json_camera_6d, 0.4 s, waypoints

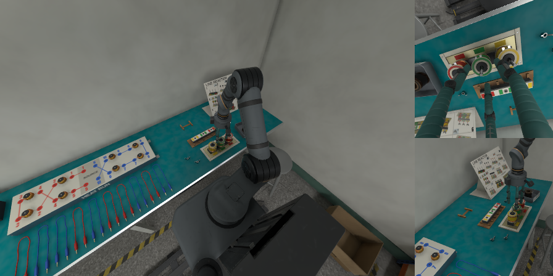R 86 -6 930, -1 60 80, -49 69 -53, 68. Camera 829, 0 -61 -79
{"arm": {"position": [0.086, -0.006, 0.930], "rotation": [0.870, 0.397, -0.292, -0.493, 0.692, -0.527], "gripper": 0.068}}

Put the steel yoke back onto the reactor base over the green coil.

{"arm": {"position": [-0.022, -0.055, 0.983], "rotation": [0.905, 0.342, -0.254, -0.426, 0.718, -0.550], "gripper": 0.068}}
